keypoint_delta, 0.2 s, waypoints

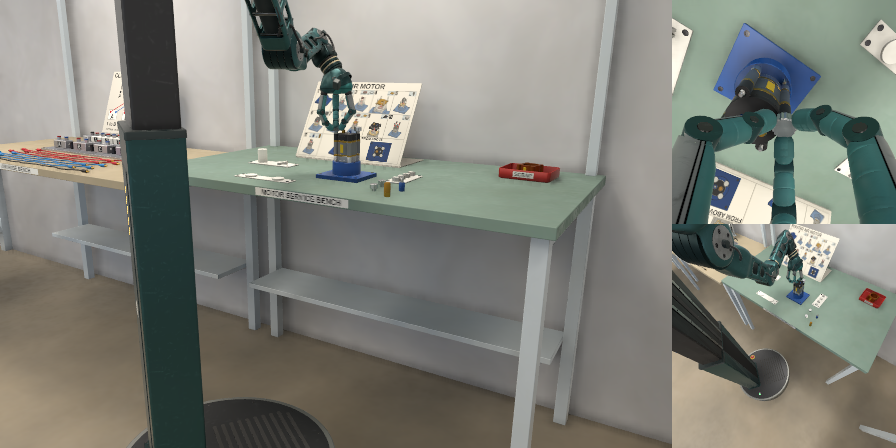R 1 163 1672, 1 100 0, -88 1 48, 16, tips 0 -16 151, 15 8 150, -14 8 151. Base. Camera 1166, 0 26 96, 100 0 0

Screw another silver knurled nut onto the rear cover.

R501500500488501510508500490t500500499i499499499m501499499 B500500500
